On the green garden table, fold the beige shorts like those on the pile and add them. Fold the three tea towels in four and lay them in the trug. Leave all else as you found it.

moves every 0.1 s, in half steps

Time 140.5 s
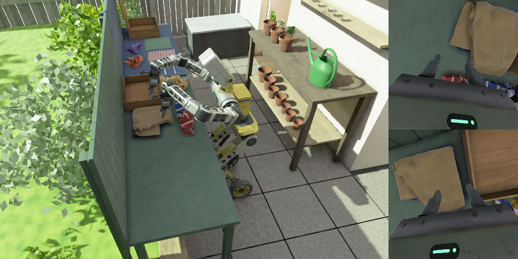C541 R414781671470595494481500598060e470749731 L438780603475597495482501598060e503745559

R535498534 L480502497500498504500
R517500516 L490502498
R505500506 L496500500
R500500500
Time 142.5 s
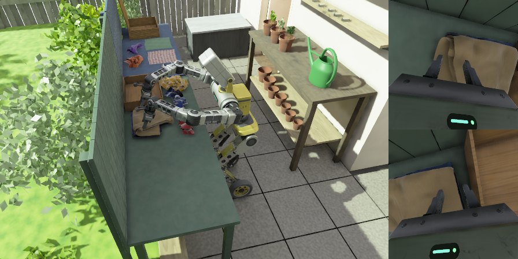C541 R391807668458590495481497598046e463762725 L403806609457590506490488599050e489761569

R480560497499500503500e492520493 L477556503
R483560498 L480556501
R488548499 L486544498
R496536500 L492532497
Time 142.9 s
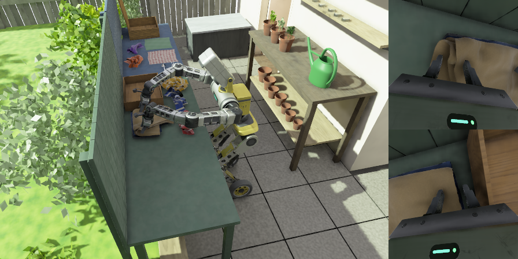C541 R388818668457590495481497598046e462766723 L399817609457590507490488599050e487767571

R500518500 L497516499
R500508500
hold
hold
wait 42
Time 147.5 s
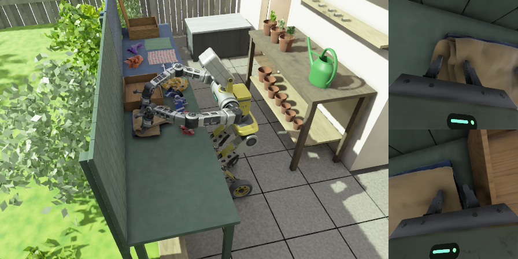C541 R388819668457590494481497598046e461767723 L399818609457590507490488599050e487768571

R499502498500500500493 L499502503500500500493
R500502496500500500487 L498500505500500500490
R501502493 L499500507500500500493
R500500496502500499493 L499500507500500500490
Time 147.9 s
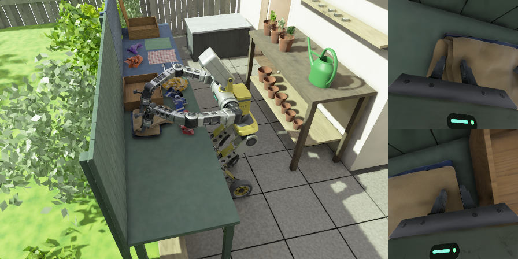C541 R389819666457590494481497598026e461767723 L399818610457590507490488599030e486768572

R500500496 L499500507
R500502496500500500494 L499500507500500500490
R501502493 L499500507
R501502493500500500493 L498500505500500500493
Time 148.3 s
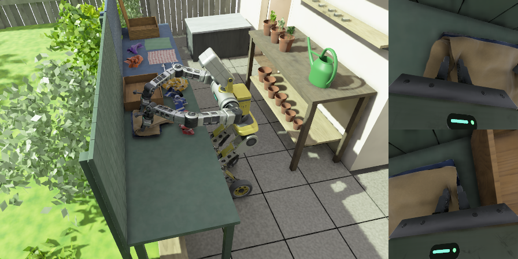C541 R389819665457590495481497598014e461767722 L399818612456590507490488599013e486768573

R501500493 L499500507
R502502495500500500493 L499500507500500500493
R501502493500500500493 L499500507500500500493
R499502494 L497502504
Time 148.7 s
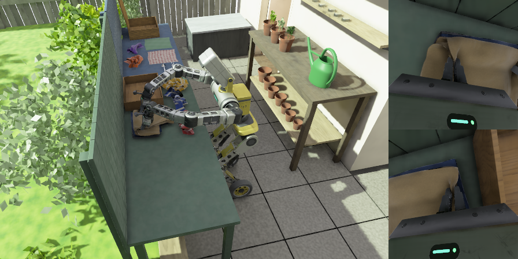C541 R389819664457590495481497598008e461767721 L399818613456590507490488599005e486768574

R500502496 L499502503
hold
hold
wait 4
R498496501 L497498499
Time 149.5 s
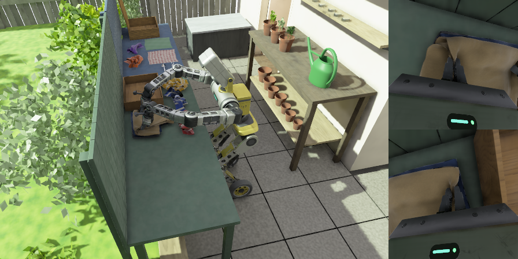C541 R389819664457590495481497598008e461767720 L399818613456590507490488599005e486768574

R497492499 L497492499
R495484498 L496486497
R493480499 L494484496
R491478500499500503500 L488484495
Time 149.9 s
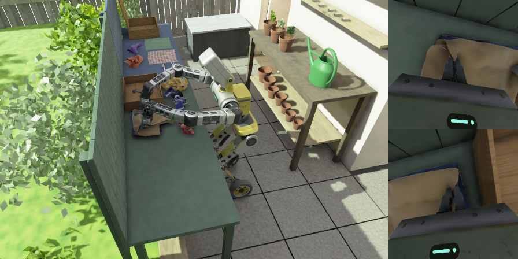C541 R388816664457590495481497598008e461766719 L398815613457590507490488599005e485768575

R486480498 L487484496
R481486498500502504500 L481490494499500503500
R478494496499500507500 L478496491498500505500
R474500498499500507500 L476502492499500507500
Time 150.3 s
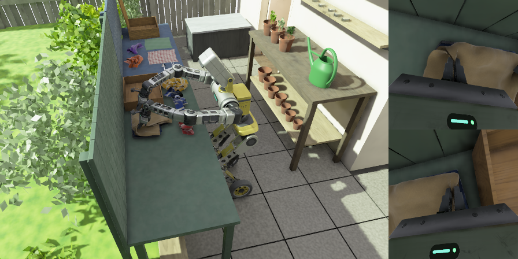C541 R384813663454588494481497598008e461766718 L393813611455589506491488599005e484768578

R476504497499500507500 L475502495500500509500
R478506496499500507500 L475506495500500509500
R479508498499500507500 L477508494499500507500
R483508498 L479508495
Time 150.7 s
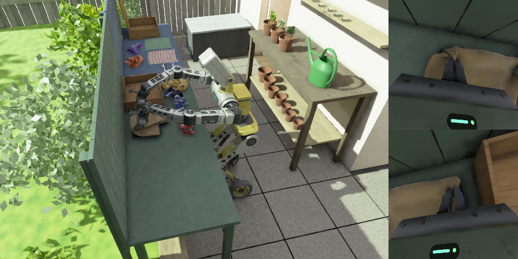C541 R379815662449586493482497598008e460767715 L388814610450586507491487599005e484770581

R488506499500500504500 L485504497499500503500
R493504499 L492502497499498503500
hold
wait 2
L500500500
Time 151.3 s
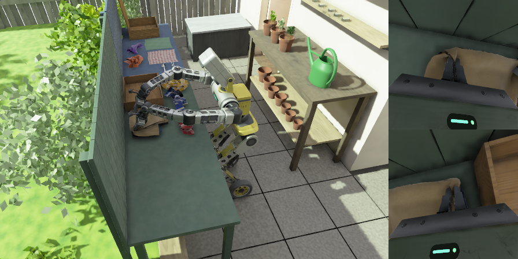C541 R378815662448585493482497598008e460768714 L387815610449586506491488599005e483771583

hold
hold
R500510500 L500510500
R501518502502500499514 L499518498500500500517
R499514507 L499516494
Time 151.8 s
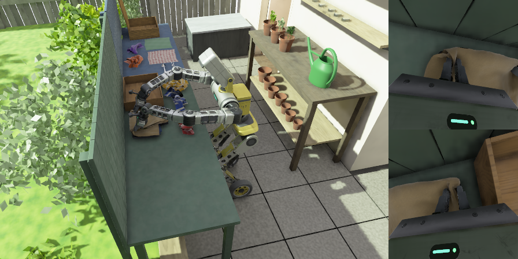C541 R378818663449586494482496598022e460769714 L387817610449586506491488599022e483772582

R497504511500500500520 L501504488500500500530
R497498515 L502496486
R498498514 L502496486
hold
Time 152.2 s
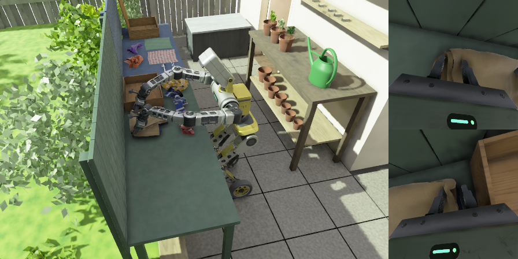C541 R377817665448585494482496598040e460769716 L387817607449586506491488599040e483772580

R499496503 L501498497
R500482500 L500484500
R502466499 L502466499
R504444500 L504442500e506468504
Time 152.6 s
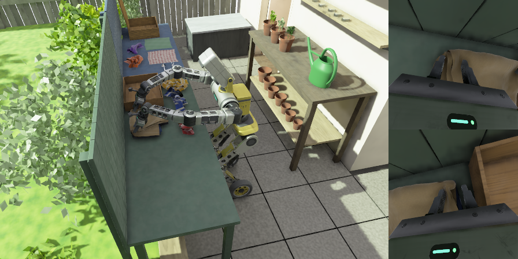C541 R378812666448585494482496598040e460767717 L388812607449586506491488599040e484770580

R507430501500500500520 L508430498500500500520e506460504
R514436502499500498500 L517440498499498498500e507464496
R521450501499500494500 L526458493495496496500
R531446504500500491500 L539458489492494493500
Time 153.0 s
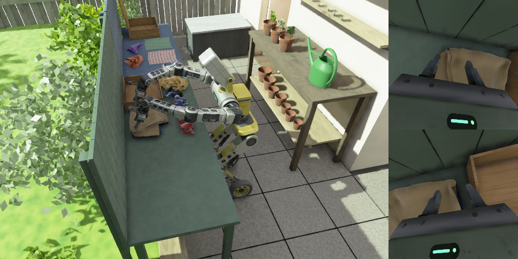C541 R381799666451587493482497598060e462761717 L392800606451587503489490599060e485763579

R544434507500500491500 L554446486491492491500
R556432512499500489500 L564442485490492489500
R561440514498500487500 L570448484489490488500
R566452515500500487500 L578456485493492486500e531456468
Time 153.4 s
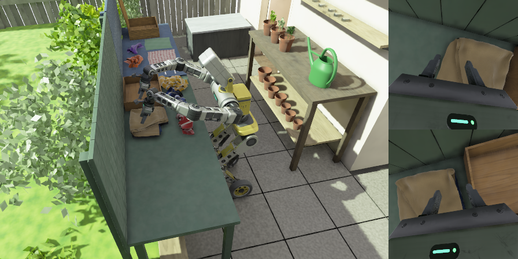C541 R393786668458590492481500598060e465754722 L406788603458590494482499598060e490754573

R572462517501500484500 L583460487497496486500e534460462
R575470520502500483500 L586464487501500484500e535470459
R578476521502500483500 L586470487502500483500e535478459
R582480523503500485500 L588474488504500482500e535482459
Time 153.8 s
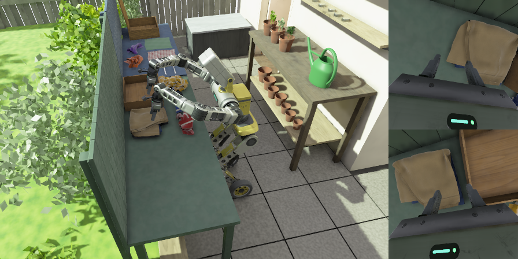C541 R410779673469595494481500598060e469750729 L424781600468594493481500598060e498747564

R580484524503500485500 L588478491503500485500e535486459
R566492520503500487500 L572486492503500487500e530490467
R548498514502500490500 L551492494503500489500
R526502507 L526498498
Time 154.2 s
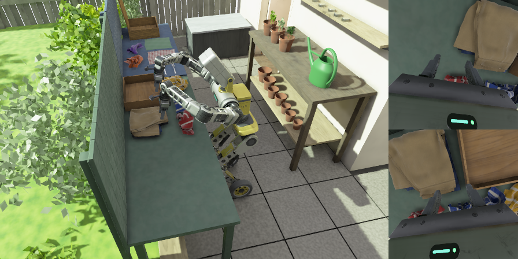C541 R423778677476597496481500598060e472749736 L438778598476597495481500598060e505744557

L509500500
R500500500
hold
R502500499 L502502499
R513504491501498497500 L512506501501502497500
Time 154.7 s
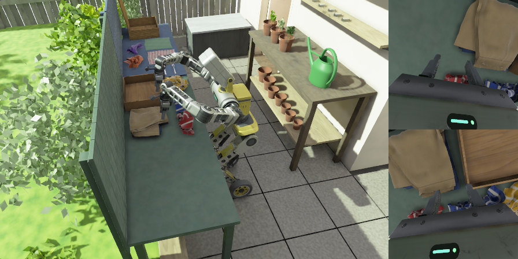C541 R424778676477597496481500598060e473749736 L439778598476597496481500598060e505744556

R530508480502498495500 L525510501499504494500
R549514468502496490500e500492491 L543514500500508491500
R563518461503496487500 L556516500501510488500
R568520458503496487500 L561518500502508486500
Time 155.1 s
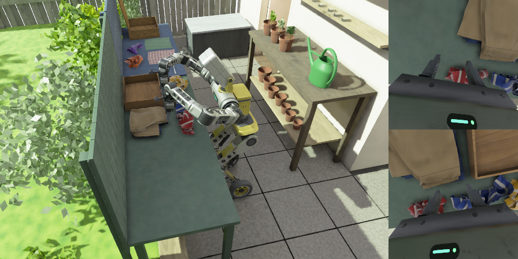C541 R435781669484599497478500598060e472747734 L449781598483598497487501599060e508746552

R570522457503494487500 L561520500502508486500
R570520457503494487500 L561520500502510486500
R570518457504496487500 L561520500502510486500e520504478
R568520458504496487500 L561520500502508486500
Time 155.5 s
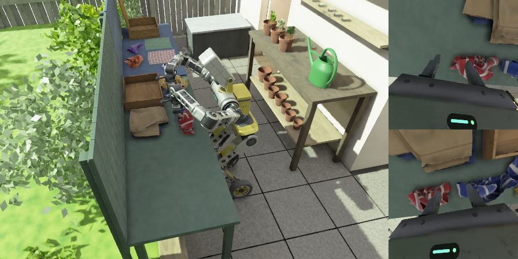C541 R450785660493600499475499597060e471747730 L462786598493600499494501600060e512747547

R568520461503494487500 L559518501503508487500
R555516467501496488500 L547514500501508488500
R539512475500498491500e498494483 L533510499500506491500
R520506487 L518506500
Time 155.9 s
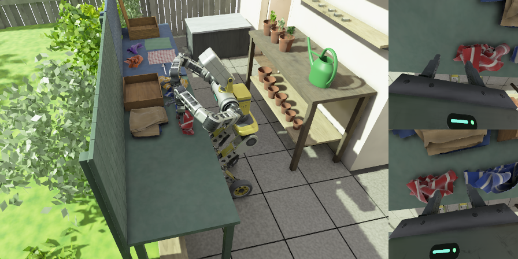C541 R461788654500600500472500596060e469746725 L471788598500600500498500600060e515749543

hold
hold
hold
R499498507497500499485 L497500513497498499473
R500494518495500498500 L494502528495496498500
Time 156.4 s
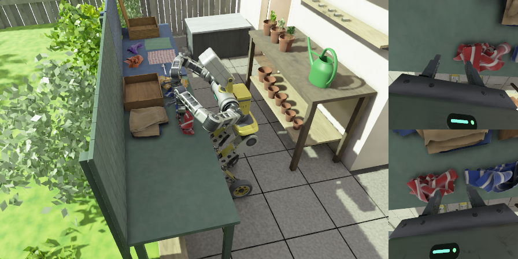C541 R461788654500600499472501596046e470746725 L472788599501600499498501600046e514749544

R501492529489502497500 L492504545490494498500
R501490533485502497500 L489506553488492499500
R503488537485502497500 L489508557486490498500
R505486540484504495500 L489512557486490498500e461476568
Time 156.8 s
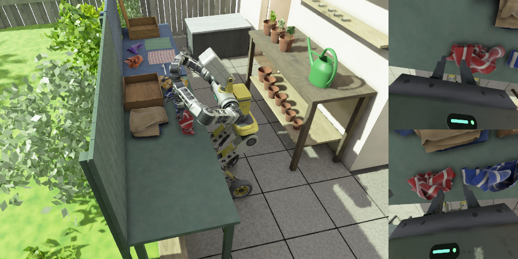C541 R461786661503599490474511596045e472749735 L469790610502600491492510599033e506745554

R505486540481504494500 L489514557483490498500e463476573
R507488539478504496500 L491516556481488498500
R508488541477504494500 L492522554480486497500
R510488542474504493500 L493526548478484496500
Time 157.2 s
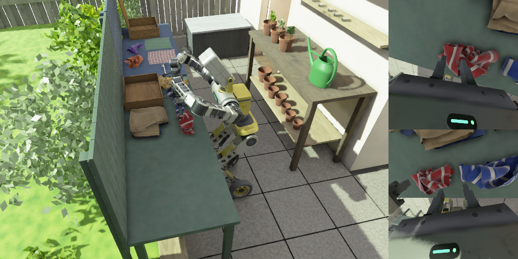C541 R463783670506596474477527594045e478755749 L467793622506597477484524596033e498741571

R510490537472504494500 L495528539476484497500e479488581
R513490534472504494500 L498528526476486497500e489484575
R516492526474504493500 L498530514480486497500e491494556
R515496520474504493500 L500534504486488498500
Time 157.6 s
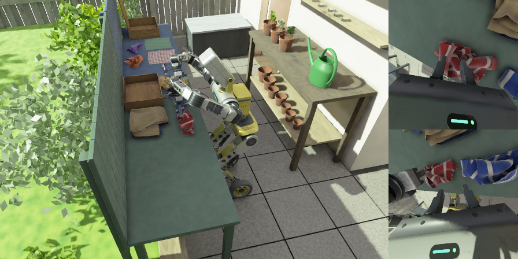C541 R466781677509588454482547587045e487763762 L467800628512592462474540588033e494739587

R516498514471502492500 L503538492491494500500
R517498511472500494500 L507542483
R513500507478500496500 L506536481
R508500503483500498500 L504528482
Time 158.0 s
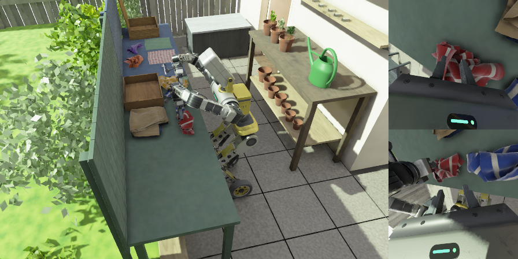C541 R469781679512577438485564576045e495770770 L468808625513590458472544585033e492742586

R505500502490500498500 L503514489
R503500501
L500500500
hold
hold
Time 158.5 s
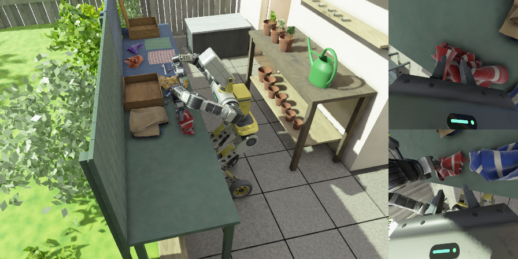C541 R470781680513574434486567573045e497771771 L468810624513590458472544585033e492743584

L501504497
L500510496
L501516493499500498500
L502520490
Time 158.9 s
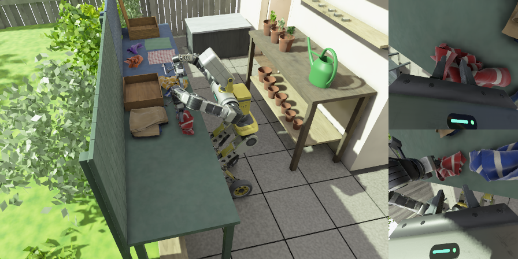C541 R470781680513574434486567573045e497771771 L468812623514590458472544585033e492744584

L501522488
L502520490502500499500
L503516492
L501512493
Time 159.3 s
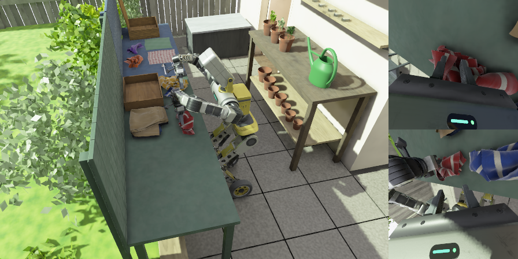C541 R470781680513574434486567573045e497771771 L469816621514590459473544586033e491746582

hold
hold
L500500500500500500490
L500500500500500500490
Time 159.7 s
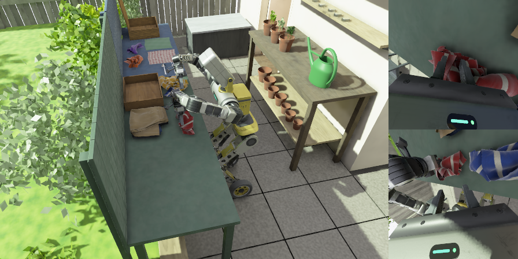C541 R470781680513574434486567573045e497771771 L468817620514590459472544586023e491746581

L500500500500500500490
L500500500500500500490
L500500500500500500490
L500500500500500500494
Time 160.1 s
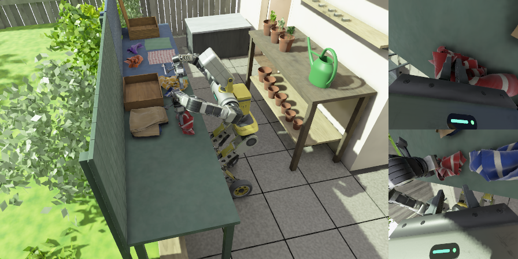C541 R470781680513574434486567573045e497771771 L468817620514590459473544586004e491746581

L500500500500500500494
hold
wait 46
L502492499504498503500
L501480497510496506500
